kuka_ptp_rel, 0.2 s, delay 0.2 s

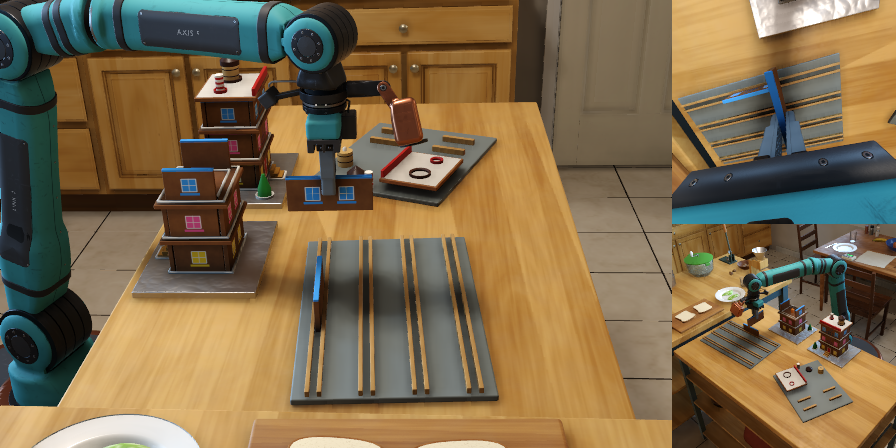R joints 6 4 86 0 89 -21, 699 -70 1041, 0 0 -100, -26 97 0, 8. Base. Camera 1120 -1228 1597, -30 84 -45, 95 31 -5

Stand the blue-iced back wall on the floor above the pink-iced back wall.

PTP_REL {A1 -0.55, A2 -2.50, A3 2.26, A4 -0.23, A5 0.21, A6 -14.74}
GRIP(7.9)
